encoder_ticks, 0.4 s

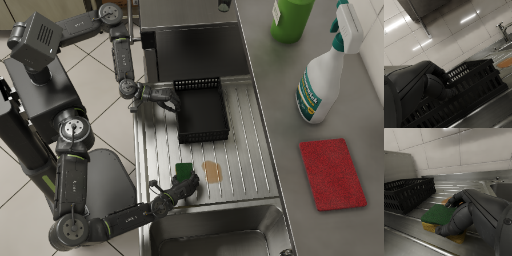R joints 88 122 -120 119 1 17 121, 349 -422 29, 43 66 -62, 90 -39 20, 50, tips 13 6 105, 18 68 106, 3 69 106, -11 69 102, -23 70 91. L joints 90 7 -113 115 -5 -68 119, 448 -180 77, 44 -51 -74, -68 35 -64, 7, tips 13 -28 105, 18 -49 105, 3 -45 105, -11 -43 103, -23 -47 92. Torso joints 697. Camera 70 -890 1348, 27 41 -87, 86 -51 2
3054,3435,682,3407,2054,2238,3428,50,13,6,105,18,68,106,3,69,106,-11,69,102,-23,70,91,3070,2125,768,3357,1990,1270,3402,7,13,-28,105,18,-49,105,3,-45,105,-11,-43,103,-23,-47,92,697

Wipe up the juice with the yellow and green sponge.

3054,3436,683,3409,2054,2235,3430,20,14,29,102,18,59,105,3,64,105,-11,64,102,-23,66,91,3070,2124,768,3357,1990,1268,3402,0,14,-47,98,17,-40,102,3,-42,103,-10,-43,102,-23,-44,91,697
